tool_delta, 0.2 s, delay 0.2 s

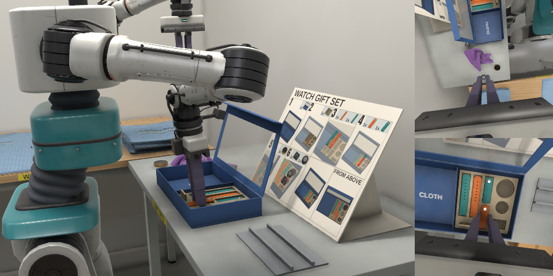R -38 409 1077, 8 100 3, 32 0 -95, 21. L -76 134 1482, 0 100 0, -95 0 -32, 12. Base. Camera 447, -1 23 97, 100 4 0

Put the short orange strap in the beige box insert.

R497501500500501500515 L500500500 B500500500
